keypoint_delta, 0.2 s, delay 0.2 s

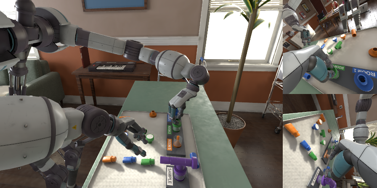R -6 444 481, 64 77 -10, 15 0 99, 24, tips 21 27 153, 22 89 155, 9 54 93. L 172 496 731, 1 100 -1, 85 0 53, 8, tips 25 -42 152, 31 -70 154, 5 -71 154. Base. Camera 592, -1 43 90, 100 3 0

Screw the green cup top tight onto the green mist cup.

R501500499500501497501501506t500500500i500499500m500500500 L502507498494501494504501513t499478492i498516494m502507497 B500500500
